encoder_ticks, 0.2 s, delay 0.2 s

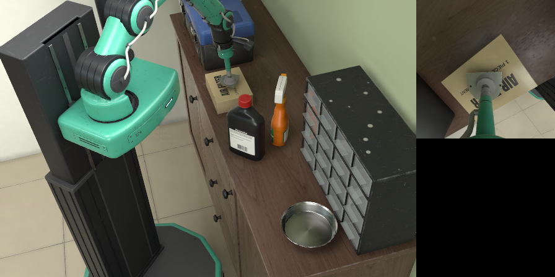R joints -87 52 19 73 0 29 -105, 90 528 65, 1 11 -99, 20 -97 -11, 0. Torso joints 817. Camera 833 -687 1185, -42 58 -70, 85 51 -8
1062,2642,2268,2877,2043,2378,859,0,817

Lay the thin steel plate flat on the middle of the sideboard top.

1136,2738,2208,2746,2034,2471,868,0,817
